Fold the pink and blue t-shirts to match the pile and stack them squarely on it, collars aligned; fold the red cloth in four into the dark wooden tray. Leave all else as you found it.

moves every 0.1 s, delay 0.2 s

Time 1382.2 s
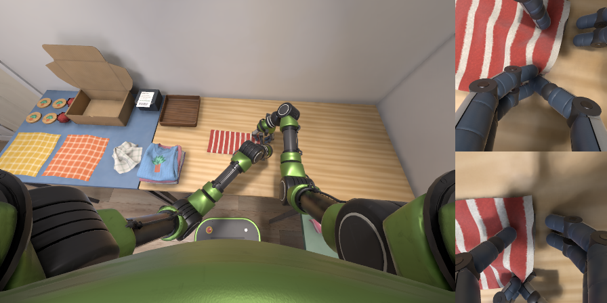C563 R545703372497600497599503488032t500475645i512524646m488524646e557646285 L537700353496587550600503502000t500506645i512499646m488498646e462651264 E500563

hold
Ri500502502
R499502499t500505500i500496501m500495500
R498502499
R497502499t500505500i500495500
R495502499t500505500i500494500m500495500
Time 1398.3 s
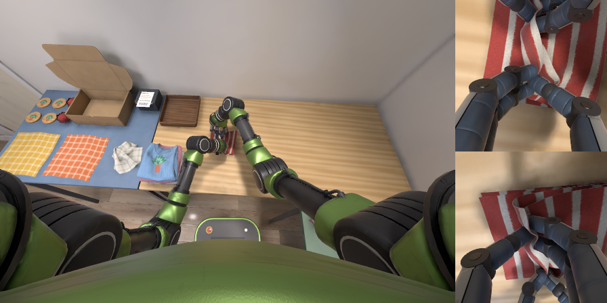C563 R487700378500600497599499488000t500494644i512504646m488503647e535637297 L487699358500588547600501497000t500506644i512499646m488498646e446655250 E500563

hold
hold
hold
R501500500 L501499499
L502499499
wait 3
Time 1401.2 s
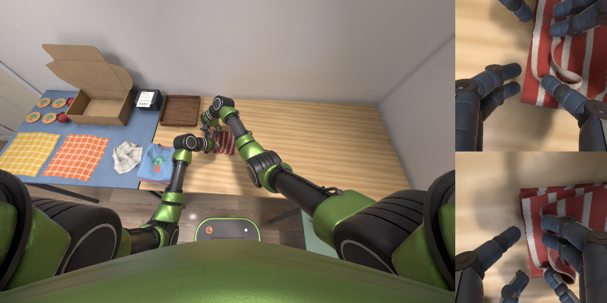C563 R476699379500600497599499488022t500480646i512519647m488519646e530633301 L474699360500588547600501497022t500520646i512481647m488481647e445655249 E500563

R485482501 L483483501
R491476500 L489476500
R496472500 L494472500
R500477499 L498478499
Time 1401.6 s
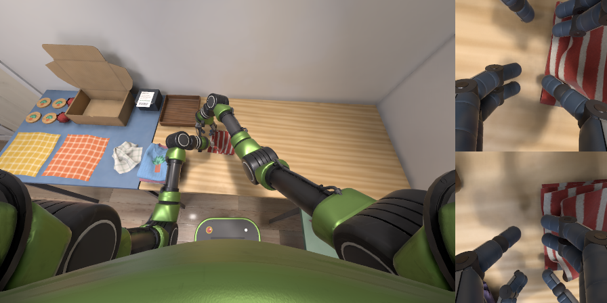C563 R470696380500600497599499488022t500480646i512519647m488519646e526630302 L467695361500588547600501497022t500520646i512481647m488481647e445655249 E500563

hold
hold
L500498500
hold
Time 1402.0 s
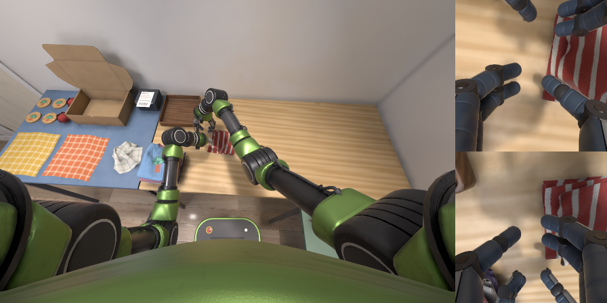C563 R470689380500600497599499488022t500480646i512519647m488519646e526630302 L466689361500588547600501497022t500520646i512481647m488481647e444655250 E500563

hold
L501499499
hold
L502499499
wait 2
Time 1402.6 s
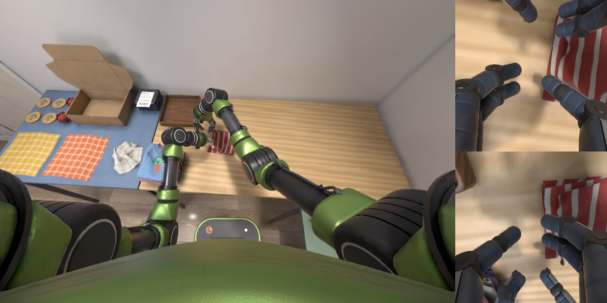C563 R470689380500600497599499488022t500480646i512519647m488519646e526630302 L466689361500588547600501497022t500520646i512481647m488481647e445655250 E500563

hold
R505497500t500496500i500504500m500504500
R512495500500500501500t500494500i500506500m500506500
R521491500501501502500
R528490499502501502500
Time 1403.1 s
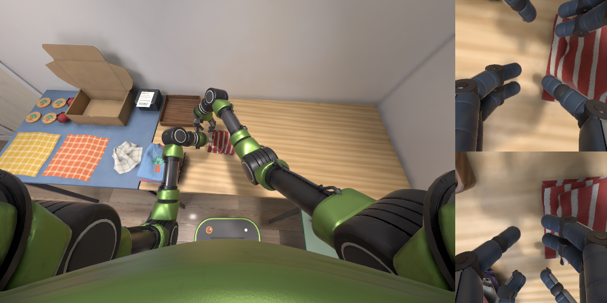C563 R470689380500600497599499488025t500478646i512520647m488520647e526630302 L466689361500588547600501497022t500520646i512481647m488481647e445655250 E500563

R532490499502501502500
R533491499502500502500
R534494499501500502500
R534497498501500502500
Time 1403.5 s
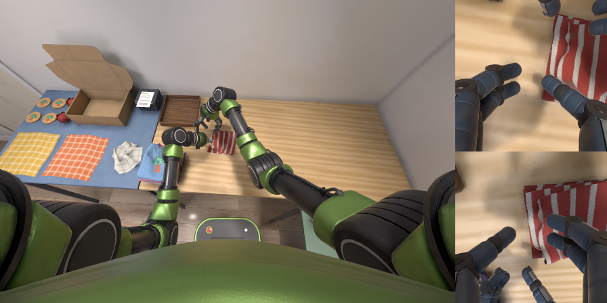C563 R478686380498600499599502488033t500474646i512525647m488525647e531634300 L466689361500588547600501497022t500520646i512481647m488481647e444655250 E500563

R534499498
R535500497500500501500
R534500496500500501500
R535501495500500501500
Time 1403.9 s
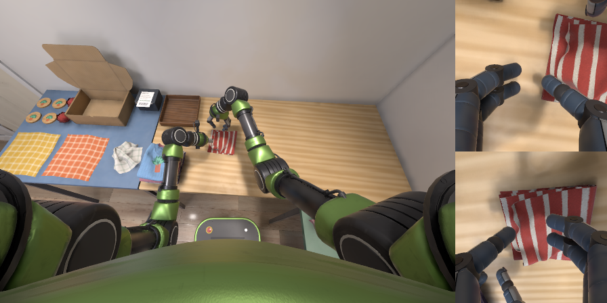C563 R489685380496600500599504488034t500474646i512525647m488525647e536638297 L466689361500588547600501497022t500520646i512481647m488481647e444655250 E500563

R534501494500500501500
R535502494500500501500
R535503493
R534504493500500501500
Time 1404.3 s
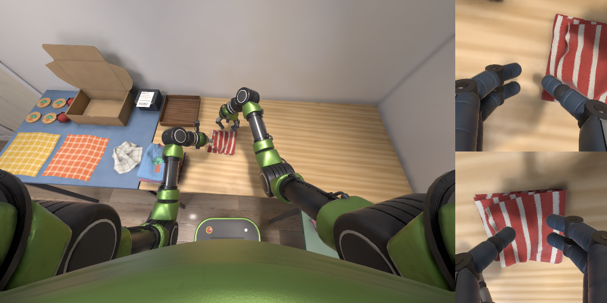C563 R500686379494600500599506488034t500474646i512525647m488525647e542640294 L466689361500588547600501497022t500520646i512481647m488481647e444655250 E500563

R529505493
R523504494
R514503496
hold
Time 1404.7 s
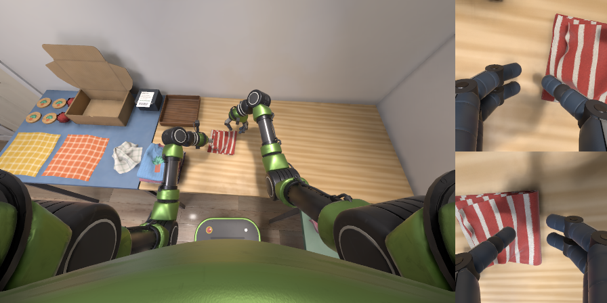C563 R510687377493600500599507488034t500474646i512525647m488525647e546643291 L466689361500588547600502497022t500520646i512481647m488481647e444655250 E500563

hold
hold
hold
L502499503499500500500
L505499506497500500500
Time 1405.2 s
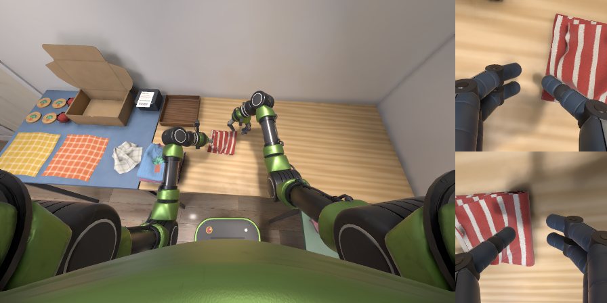C563 R513688377493600500599507488034t500474646i512525647m488525647e548644289 L466689361500588547600502497022t500520646i512481647m488481647e444655250 E500563

L508501511494500500500
R500499499 L510503514492500500500
L511505515490500501500
L512506513490499501500
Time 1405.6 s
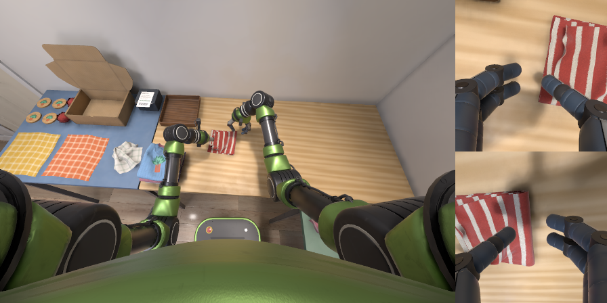C563 R513688377493600500599507488034t500474646i512525647m488525647e548644290 L468689363500590543600501497022t500520646i512481647m488481647e445654254 E500563

L513509510489499501500
L513512508489499502500
L511515506489499502500
L508517504490499503500
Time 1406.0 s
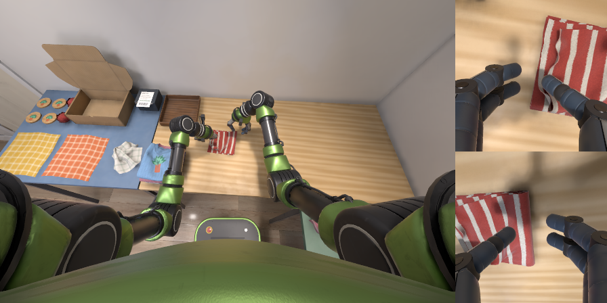C563 R513688376493600500599507488034t500474646i512525647m488525647e547644289 L472692367499595533600502497022t500520646i512481647m488481647e446653263 E500563

L505518499491500503500
L503518494492500502500
L500513489
L498507485497500501500
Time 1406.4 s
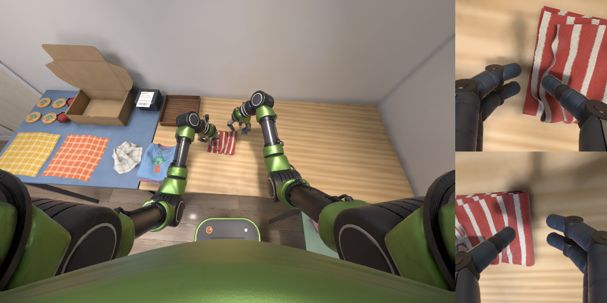C563 R513688376493600500599507488034t500474646i512525647m488525647e547644289 L474698368496598522600505498022t500520646i512481647m488481647e447651270 E500563

L496502481
L495499479
L494499478
L494499478
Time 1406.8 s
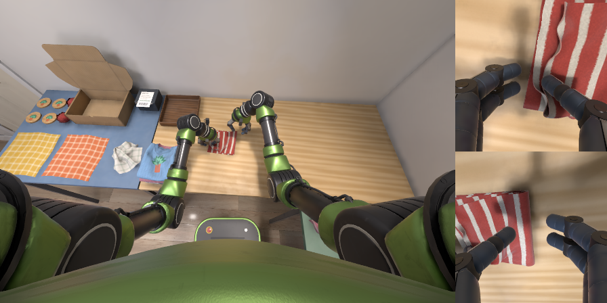C563 R513688376493600500599507488034t500474646i512525647m488525647e547644289 L474700364495598518600506497022t500520646i512481647m488481647e447652269 E500563

L493498478
L493497478
L493497479
L493495480
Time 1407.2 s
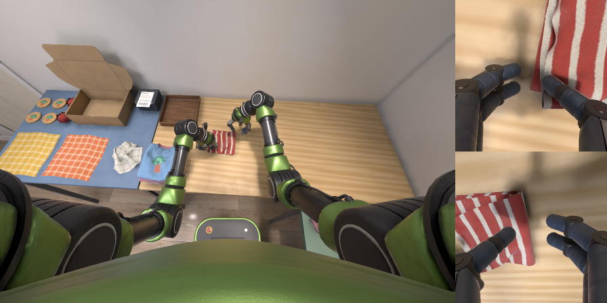C563 R513688376493600500599507488034t500474646i512525647m488525647e547644289 L471700357495598518600506497022t500520646i512481647m488481647e446653263 E500563

L492492483
L491488486500500499500
L491485490
L491483492499500498500
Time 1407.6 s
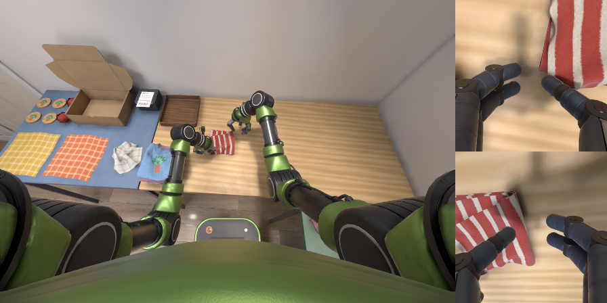C563 R513688376493600500599507488034t500474646i512525647m488525647e547644289 L469698351495598518600506498022t500520646i512481647m488481647e445654257 E500563

L492483497499501497500
L491484501498501497500
L491486508498502496500
L490488512497502496500
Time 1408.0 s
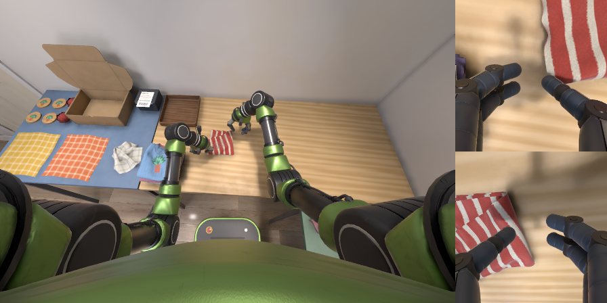C563 R513688377493600500599507488034t500474646i512525647m488525647e548644290 L466693349497598518600503497022t500520646i512481647m488481647e445654255 E500563

L492490514498502496500
L493492513498501497500
L496495509
hold
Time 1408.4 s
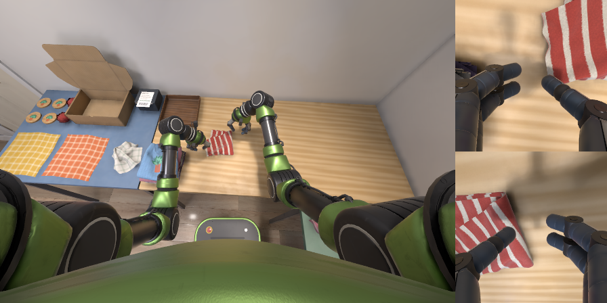C563 R513688376493600500599507488034t500474646i512525647m488525647e548644289 L463690353502599515600499495022t500520646i512481647m488481647e444654260 E500563

hold
hold
hold
hold
hold
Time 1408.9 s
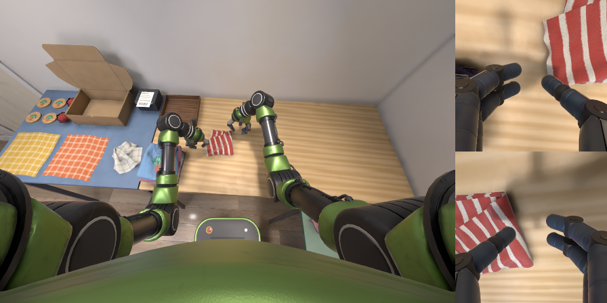C563 R513688376493600500599507488034t500474646i512525647m488525647e548644289 L463689354503599514600498495022t500520646i512481647m488481647e444653263 E500563

L500500500
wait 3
R496500499500500499500 L504500502499500501500
R491501500500500498500 L508501506498500502500
R484503501500500495500 L513503511497500503500
R480505501500500494500 L516505514497500504500
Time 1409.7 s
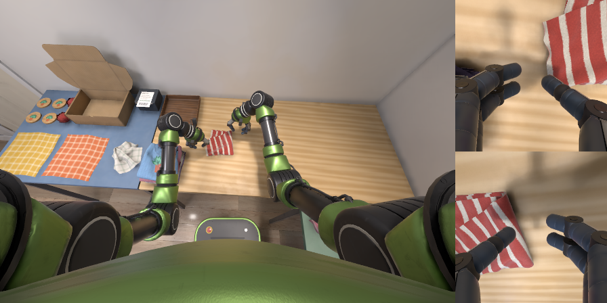C563 R512688376494600500599506488034t500474646i512525647m488525647e547644289 L463689355503599514600498495022t500520646i512481647m488481647e444653263 E500563

R481507501500500492500 L516508513496500505500
R484509500501499492500 L513509510496500505500
R490512499501499494500 L509511506497500504500
R495514499 L504513502
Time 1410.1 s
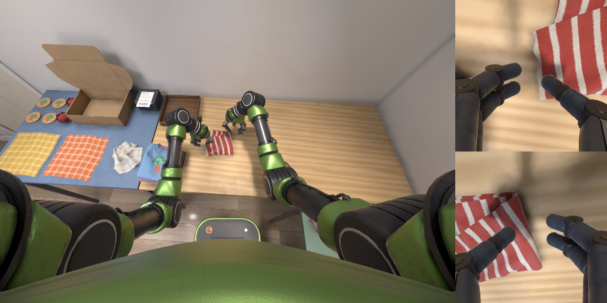C563 R507690377501600499599499488034t500474646i512525647m488525647e544642291 L468691359498600509600503495022t500520646i512481647m488481647e446652269 E500563

R498518499 L502516500
R500520499 L501518499
R500520499 L500517499
R501517499 L500514499
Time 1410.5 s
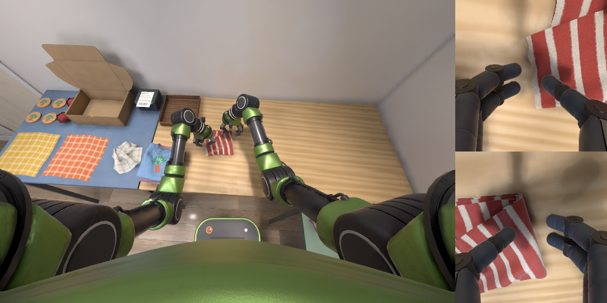C563 R505695377505600500599495488034t500474646i512525647m488525647e542642291 L469696360495600507600505495022t500520646i512481647m488481647e447651272 E500563

L500508499
hold
R500501499
L500500499
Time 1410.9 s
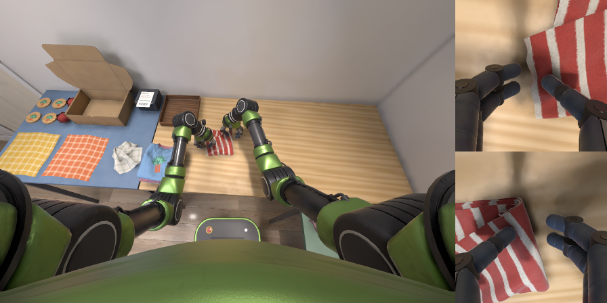C563 R505700377505600500599495488034t500474646i512525647m488525647e542642291 L469700360495600507600505495022t500520646i512481647m488481647e447651271 E500563

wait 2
R501499499 L501499501
R503499500 L501499502
R505499500500501500500 L503499504
R507500501 L503499506499499501500
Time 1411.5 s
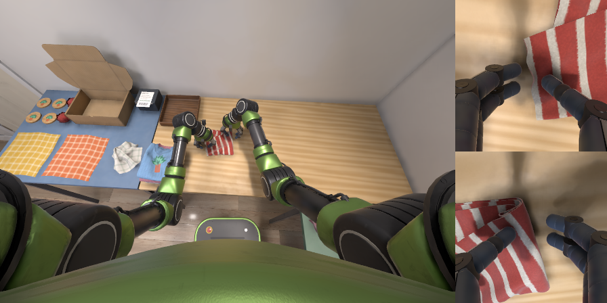C563 R505700377505600500599495488034t500474646i512525647m488525647e542642291 L469700360495600507600505495022t500520646i512481647m488481647e446651271 E500563

R507500501499501499500 L504499507
R508500500 L504499507
R508499500 L504499507
R508499500 L504499507
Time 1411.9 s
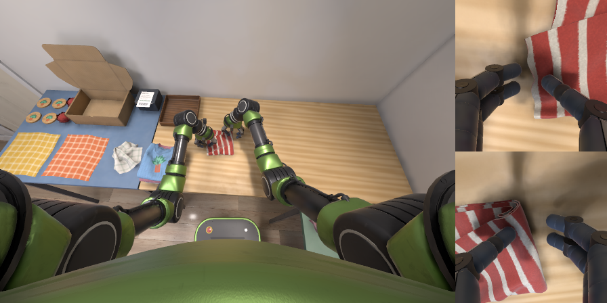C563 R507700377505600500599495488034t500474646i512525647m488525647e543642291 L470700362495600507600506495022t500520646i512481647m488481647e447650273 E500563

R508499500 L505499507
R508500500 L505499507
R508500499 L505499506
R506500499 L504500504
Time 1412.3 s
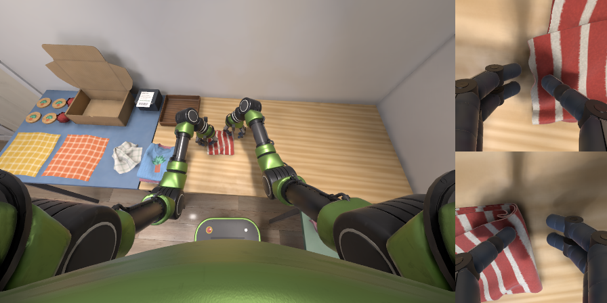C563 R509700378506600499599494487034t500474646i512525647m488525647e543642292 L471700365494600506600506496022t500520646i512481647m488481647e447649276 E500563

R504499499
L501499500
hold
hold
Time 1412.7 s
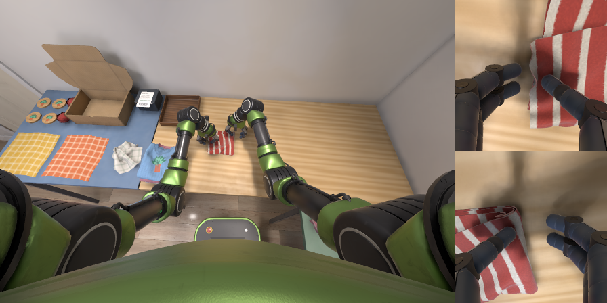C563 R511701378505600499599494487034t500474646i512525647m488525647e544642291 L472701367494600506600506496022t500520646i512481647m488481647e448649278 E500563

hold
R501499499 L501499501
R503499499 L502499502
R506500499501500500500 L504499504501501500500
R508500499 L505499505
